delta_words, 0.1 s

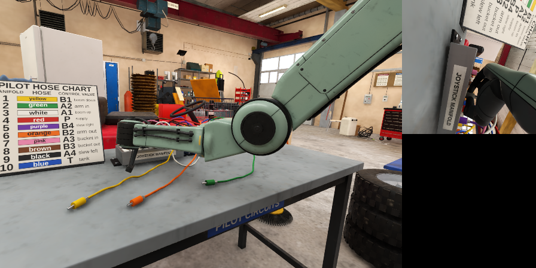R -180 183 776, 48 37 80, -80 -18 57, 1, tips 19 41 128, 24 68 131, 9 54 75, -14 51 68. Camera 1100, 1 18 98, 100 -4 0

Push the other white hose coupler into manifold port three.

R right 1 down 3 away 2 tipnear 2 tipright 3 close 1t507523487i505478485m500500500r500500500
